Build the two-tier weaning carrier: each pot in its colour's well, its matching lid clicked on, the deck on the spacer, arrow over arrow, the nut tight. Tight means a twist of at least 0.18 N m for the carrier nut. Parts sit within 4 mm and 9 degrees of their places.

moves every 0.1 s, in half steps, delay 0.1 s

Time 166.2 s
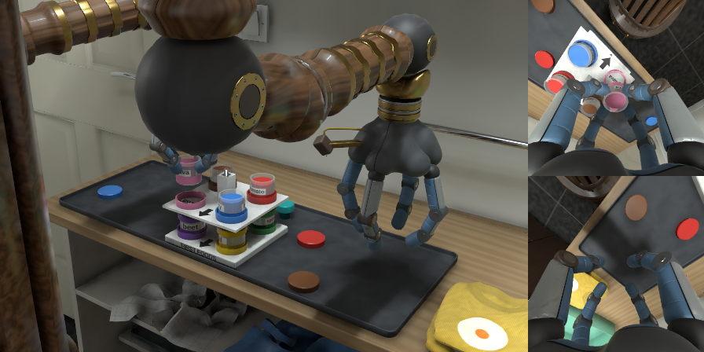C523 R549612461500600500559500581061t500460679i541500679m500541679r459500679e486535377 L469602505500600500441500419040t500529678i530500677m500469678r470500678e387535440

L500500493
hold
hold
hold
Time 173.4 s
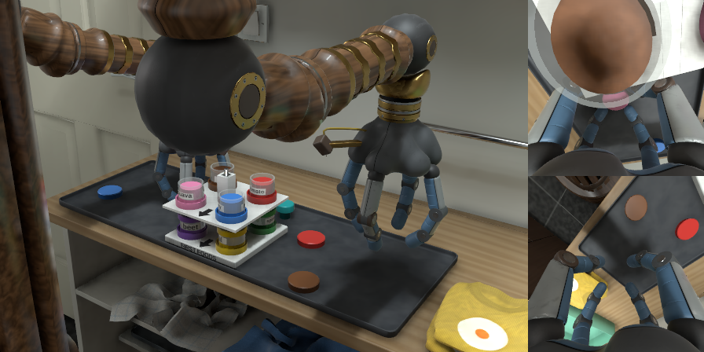C523 R549612461500600500559500581061t500460679i541500679m500541679r459500679e486535377 L467637541500600499489499401055t500538679i537500679m500463679r463500679e404531466

Lt500489497i487500496m500512496r513500496
Lt500492498i490500497r510500497
hold
hold
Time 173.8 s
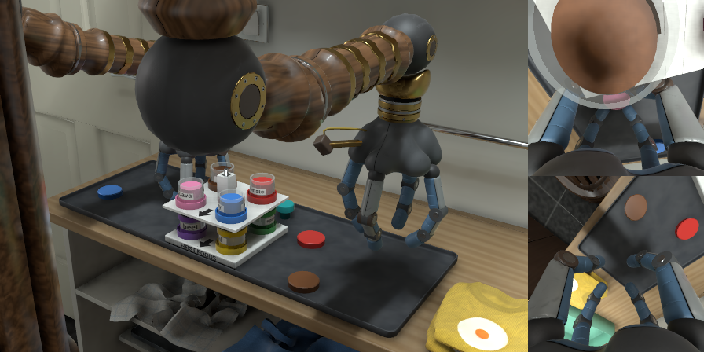C523 R549612461500600500559500581061t500460679i541500679m500541679r459500679e486535377 L467638541500600499489500401047t500533678i533500678m500467677r467500677e404531466

hold
hold
L497488500
L497472500
L499452498
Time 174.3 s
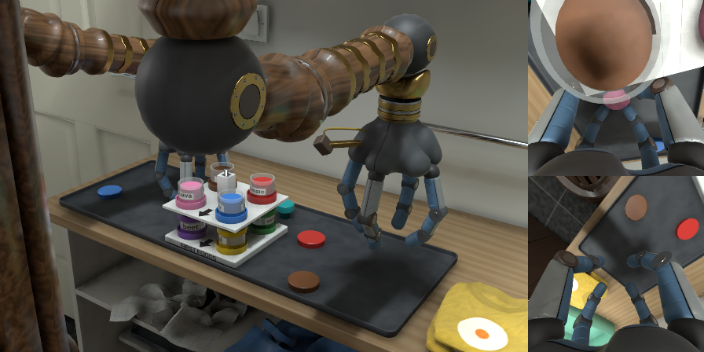C523 R549612461500600500559500581061t500460679i541500679m500541679r459500679e486535377 L467635541500600500489500401046t500533678i533500678m500467677r467500677e403531465

L499436498
L499420496501502502500
L499408491500504503500
L501408477498508501500
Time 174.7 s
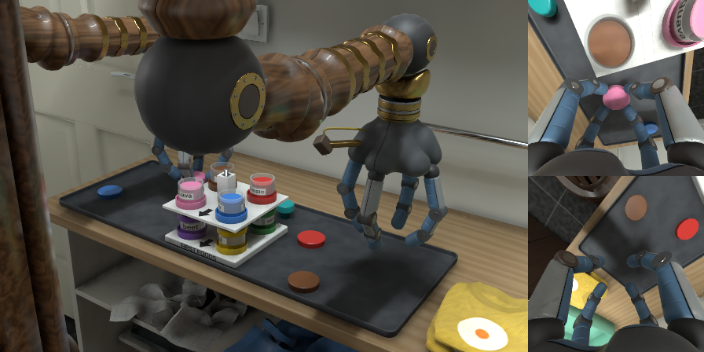C523 R549612461500600500559500581061t500460679i541500679m500541679r459500679e486535377 L467618540500600501487501401046t500533678i533500678m500467677r467500677e400533461

L501416460498516501500
L503432439498524501500
L505450423498530501500
L504462416498532501500
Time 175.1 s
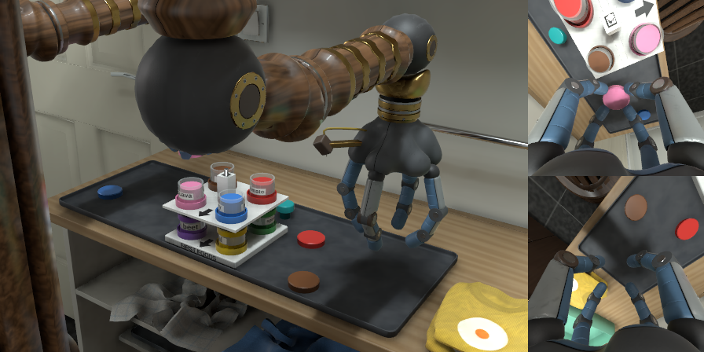C523 R549612461500600500559500581061t500460679i541500679m500541679r459500679e486535377 L467603528500600501471501404046t500533678i533500678m500467677r467500677e395534452

L504464416498532501500
L506466415498534501500
L504470419498532501500
L502480437498524501500
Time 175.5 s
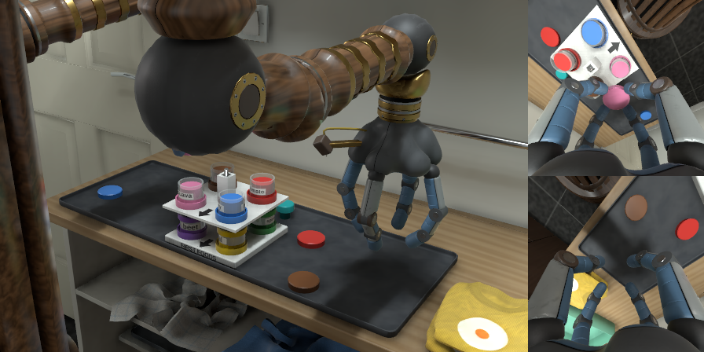C523 R549612461500600500559500581061t500460679i541500679m500541679r459500679e486535377 L469594509500600501446501416046t500533678i533500678m500467677r467500677e389535443

L503490459498516501500
L501496477498510501500
hold
hold
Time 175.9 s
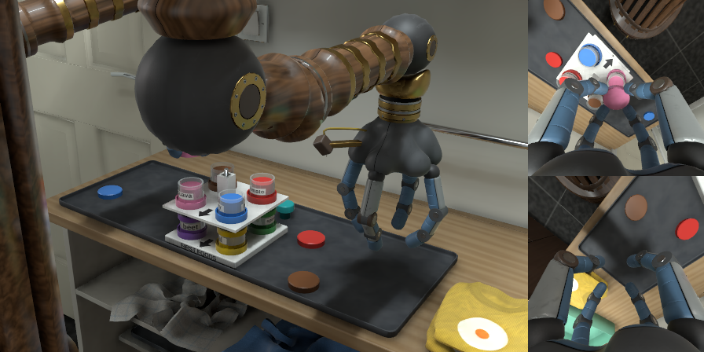C523 R549612461500600500559500581061t500460679i541500679m500541679r459500679e486535377 L469594505500600501441500419046t500533678i533500678m500467677r467500677e387535441

hold
hold
L495514496500500493500i491501496r509499496
L494534495501500487500
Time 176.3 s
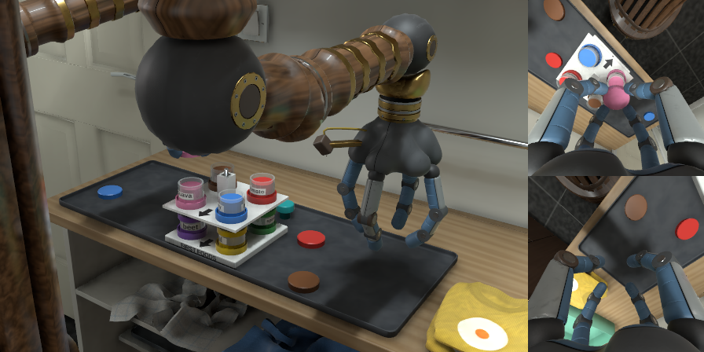C523 R549612461500600500559500581061t500460679i541500679m500541679r459500679e486535377 L469595505502600500441501419046t500533678i533500678m500467677r467500677e386535440

L489550495504500485500
L490554497503500483500
L490544497502498489500
L496530498
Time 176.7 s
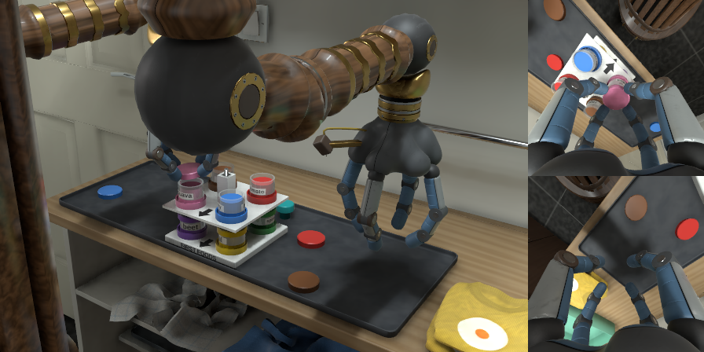C523 R549612461500600500559500581061t500460679i541500679m500541679r459500679e486535377 L468606504511599502442508419046t500533678i533500677m500467677r467499677e381535435

L504516499
L510508500501502502500
L510506500498502511500
L506506498496500522500
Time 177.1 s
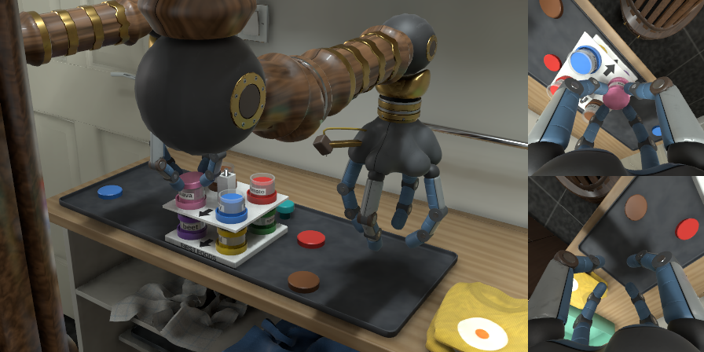C523 R549612461500600500559500581061t500460679i541500679m500541679r459500679e486535377 L470609504506600501441504419046t500533678i533500677m500467677r467499677e384535437

L503502500497498517500
L500500500499500506500
hold
hold
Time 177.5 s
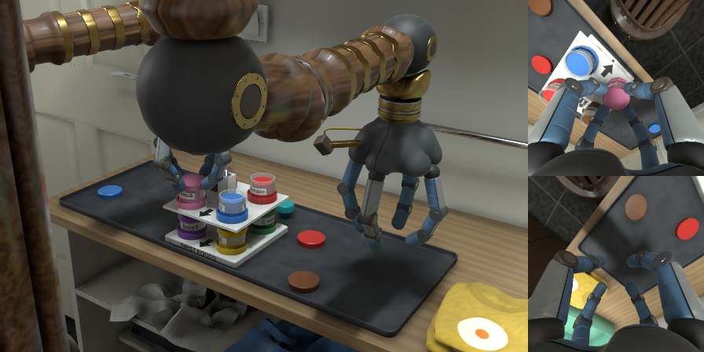C523 R549612461500600500559500581061t500460679i541500679m500541679r459500679e486535377 L470609504500600500441500419046t500533678i533500677m500467677r467499677e387535441

L496500498t500492496i488500495m500511495r512500495
L494504499t500486494i480500491m500519491r520500491
L494508499t500484492i477500489m500522489r523500489
L496512498
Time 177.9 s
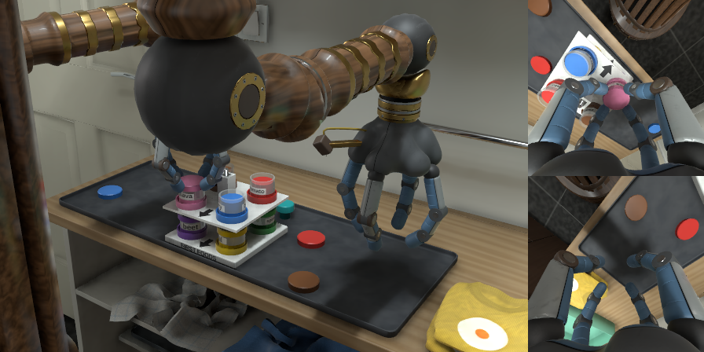C523 R549612461500600500559500581061t500460679i541500679m500541679r459500679e486535377 L469610504500600500441500419045t500532678i532500677m500468677r468500677e387535440

L497514500
L496516498i478500489
L498514497
hold
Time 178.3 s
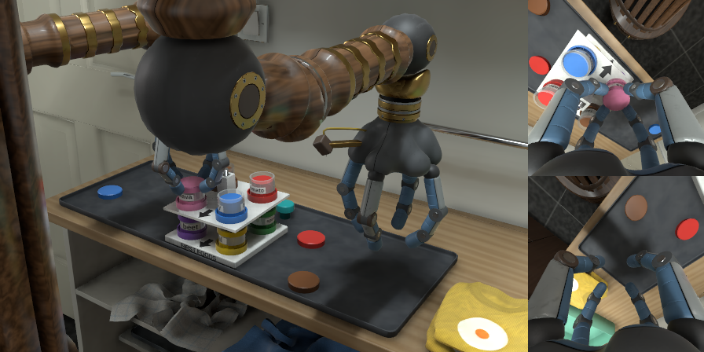C523 R549612461500600500559500581061t500460679i541500679m500541679r459500679e486535377 L469611505501600500441501419045t500532677i531500677m500468676r467500677e387535440

hold
hold
L498502497
L498496497t500488495i484500493m500516493r517500492
L498496497t500496498i494500498m500506498r506500498
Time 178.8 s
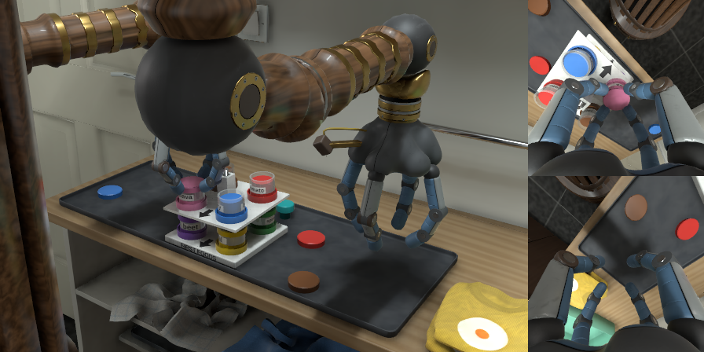C523 R549612461500600500559500581061t500460679i541500679m500541679r459500679e486535378 L469611504501600500441500419045t500532678i531499677m499468677r467500677e387535440

Lt500501500i500501500m501500500r499500500
Lt500501500i501500500m500499500
Lt500502500i501500500m500499500r499500500
L497498500i502500499m500498499r498500499
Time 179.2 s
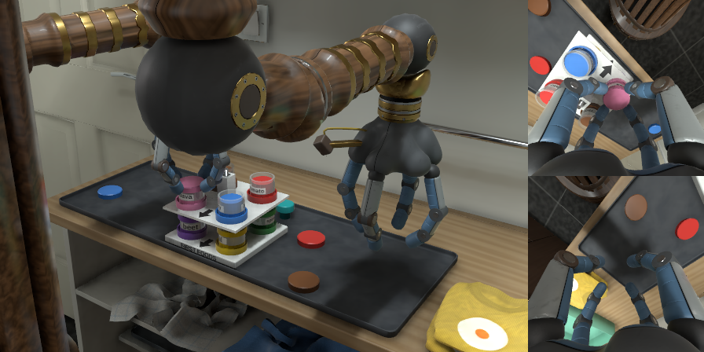C523 R549612461500600500559500581061t500460679i541500679m500541679r459500679e486535377 L469610504500600500441500419050t500535678i534500677m499466677r465500678e387535440

Lt500502499m500498499
Lr498500500
Lt500502500i502500500m500499500
Lt500502501i503500501m500498501r498500501
Lt500503501i504500502m500497502r497500501
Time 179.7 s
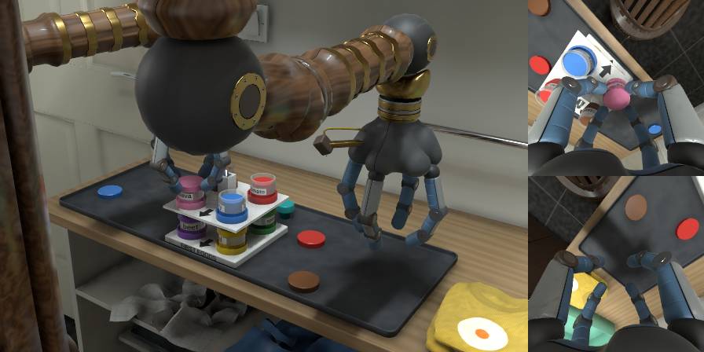C523 R549612461500600500559500581061t500460679i541500679m500541679r459500679e486535377 L469610504500600500441500419057t500539678i538500678m499463678r462500678e387535440

Lm501496502r497500501
Lt500502501i503500501
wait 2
L499486498
L497470500m500499501r499500501
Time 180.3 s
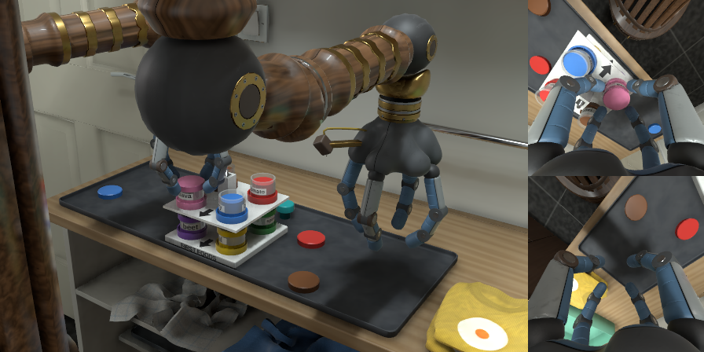C523 R549612461500600500559500581061t500460679i541500679m500541679r459500679e486535377 L469609504500600500441500419060t500540679i540500678m500461678r460500678e387535440

L492452506
L482444515
L457466540
L435496563
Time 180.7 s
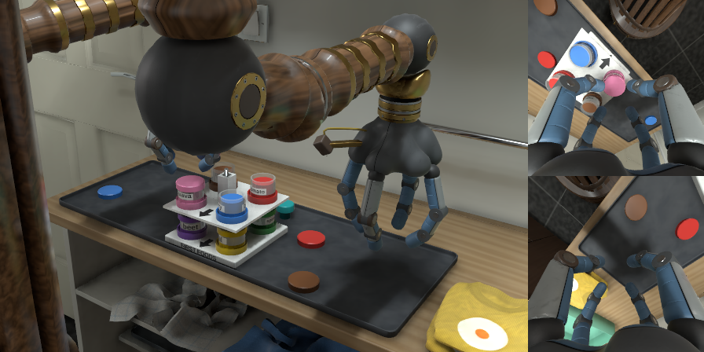C523 R549612461500600500559500581061t500460679i541500679m500541679r459500679e486535377 L465600509501600500441501419061t500540679i540500678m500459679r459500679e386535440

L426518572
L427528574
L428532571501500502500
L429532570
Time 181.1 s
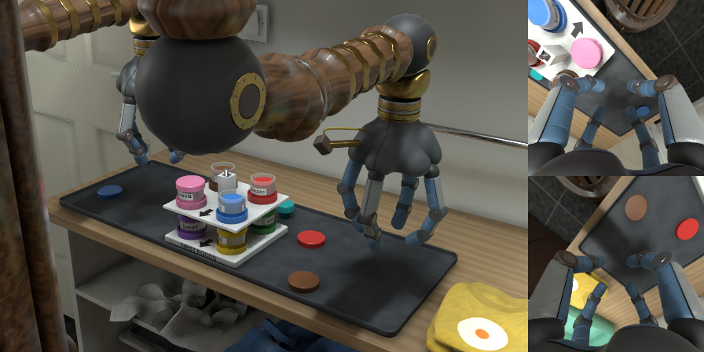C523 R549612461500600500559500581061t500460679i541500679m500541679r459500679e486535377 L449605525500600500441500419061t500540679i540500678m500459679r459500679e386535442

L429532570
L429532570
L429534570
L429534570
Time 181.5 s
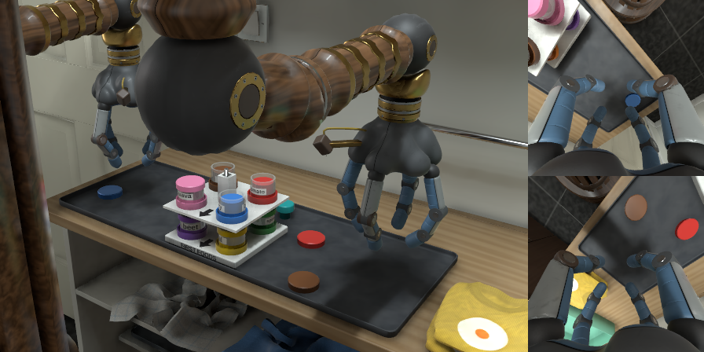C523 R549612461500600500559500581061t500460679i541500679m500541679r459500679e486535377 L433613541500600499441500419061t500540679i540500678m500460679r459500679e388535448

L431538569503502500500
L438544561
L459544536
L483536514
